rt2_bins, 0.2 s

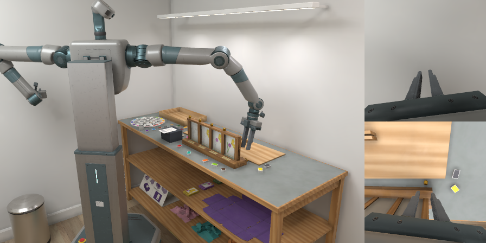R 67 -823 101, -12 18 -98, -81 -59 -1, 36. L 360 651 359, 87 49 4, 49 -87 -1, 22. Base. Camera -1623 -722 774, 94 15 -30, 15 -99 -2

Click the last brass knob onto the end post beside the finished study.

0 131 125 112 131 130 126 183 128 128 128 128 128 128 212 128 128 128
